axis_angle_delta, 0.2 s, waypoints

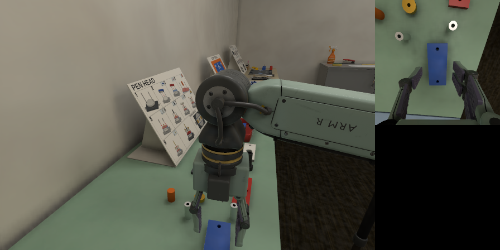R 737 255 866, 0 1 -100, -99 14 0, 64. Camera 761 541 1186, 9 -92 -38, -100 -9 -2

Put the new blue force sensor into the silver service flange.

position: 0.0 0.2 -1.7; rotation: -0.47 0.56 0.68 0.7
